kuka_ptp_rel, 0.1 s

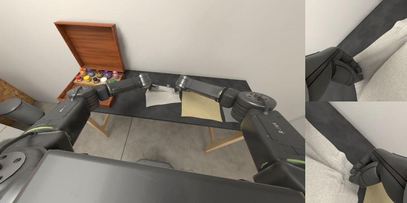R joints 71 22 -96 70 -140 53 -109, 641 -90 853, 0 0 -100, 100 -2 0, 3, tips 12 32 104, 18 47 106, 3 47 105, -11 48 102, -23 49 91. L joints 61 26 -82 76 32 -56 62, 631 102 853, 2 -1 -100, -100 2 -2, 3, tips 12 -32 104, 18 -47 105, 3 -48 105, -11 -48 102, -23 -49 92. Torso joints 768. Base. Head 8 55. Camera 124 10 1427, 57 8 -82, 14 -99 0

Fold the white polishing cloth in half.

R: PTP_REL {A1 0.00, A2 0.03, A3 0.00, A4 0.05, A5 -0.02, A6 0.02, A7 0.03}
R: GRIP(1.0)
L: GRIP(0.5)
